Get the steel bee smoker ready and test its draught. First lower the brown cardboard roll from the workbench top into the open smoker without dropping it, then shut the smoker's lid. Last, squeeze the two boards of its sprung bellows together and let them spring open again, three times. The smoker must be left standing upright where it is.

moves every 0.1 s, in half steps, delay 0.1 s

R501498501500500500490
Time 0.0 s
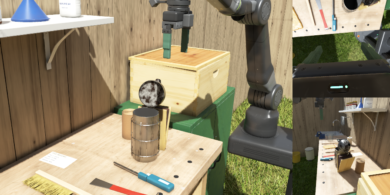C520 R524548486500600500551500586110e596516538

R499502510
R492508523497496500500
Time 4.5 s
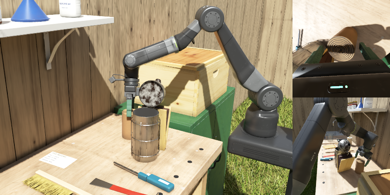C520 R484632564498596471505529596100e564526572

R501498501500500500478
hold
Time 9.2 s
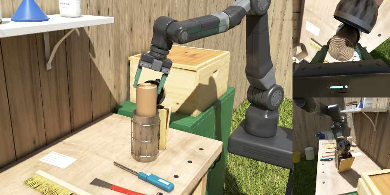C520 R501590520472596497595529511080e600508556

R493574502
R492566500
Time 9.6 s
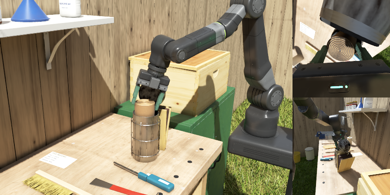C520 R500606520472596497595529511080e595511552

R499528501
R499516501
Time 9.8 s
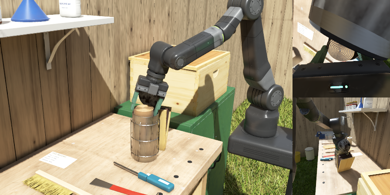C520 R499611520472596497595528511080e593512551

R497514500500500500509
R494512500
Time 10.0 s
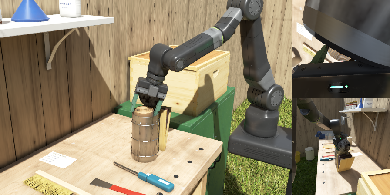C520 R499612520472596497595528511080e592513551

R490508499501500501512
hold
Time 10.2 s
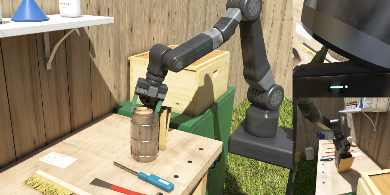C520 R499612520473596497596527511080e591513551

R494506500
hold
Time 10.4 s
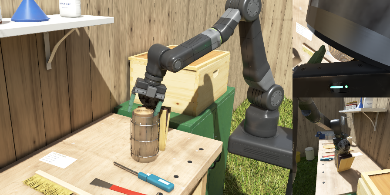C520 R497612519473596497596527511091e590514550

hold
R499506501500500497500
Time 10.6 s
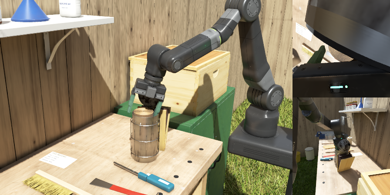C520 R497613519473596498596527511091e590514550

R494508500500500492500
R490510499501500482500
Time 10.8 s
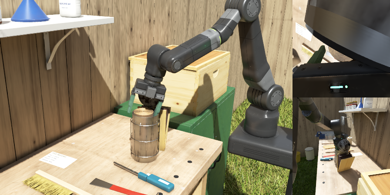C520 R497613519474597498596526511091e589514550

R489512497502500472500
R489512495502500469500
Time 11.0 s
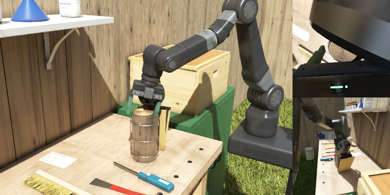C520 R497614519481598498598519511092e586516548

R491512494502498472500
R494512497501498479500
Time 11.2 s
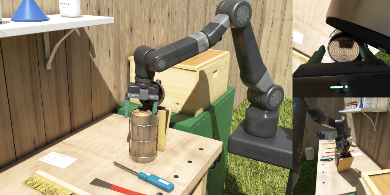C520 R495616518493600500599507511092e580521546

R493512499501500490500
R493514499499500504500
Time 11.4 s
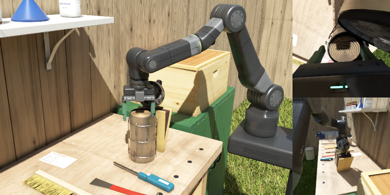C520 R494617518502600500599498512092e576524545

R493522496499500513505
R493532496500500511500
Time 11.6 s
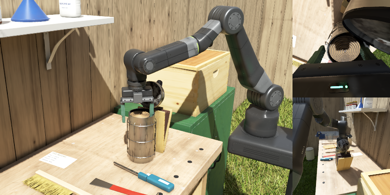C520 R494618518501600500599498512092e575525544

R493544496
R493550499500500506500
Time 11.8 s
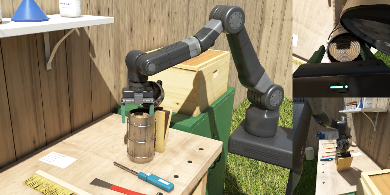C520 R493620517499600500599501511096e574525544

R494540500
R499528501
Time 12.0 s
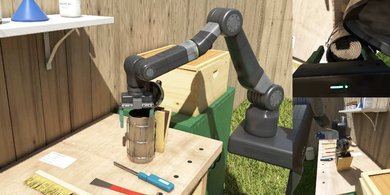C520 R493625517500600500599500511098e572527543

R500522503500498503500
R503520503501498490500
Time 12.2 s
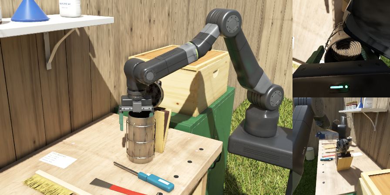C520 R492627517500600500599500511097e572528543

R506514503502500477500
R506508503504500479500
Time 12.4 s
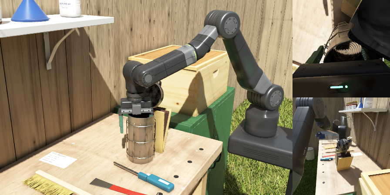C520 R493629517504600500599496512097e570530542

R504496501501500487500
R501460501500500500500
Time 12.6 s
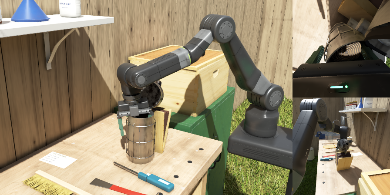C520 R493630517513599502598487511097e566533541

R497428500500500506500
R500438500
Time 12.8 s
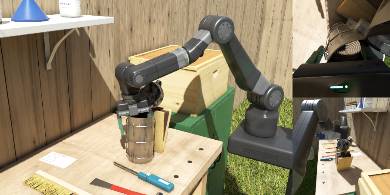C520 R493628517514599502598486511097e567533541

R503476500
hold
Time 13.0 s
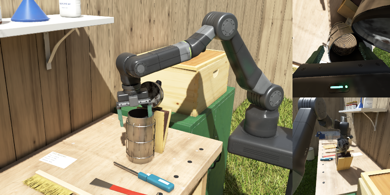C520 R493620517512599502599488511097e569530542

R501498501
R501496501499500501500
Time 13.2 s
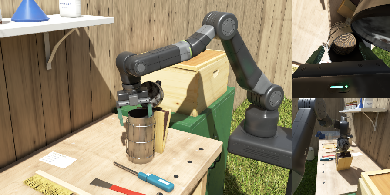C520 R493620517512599502599487511097e569530542

R501484501499500504500
R500468500499498507500
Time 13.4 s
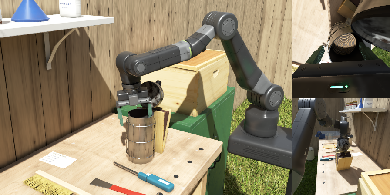C520 R493620517512599502599488511097e569530542

R500442500499498513500
R503420500497498517500
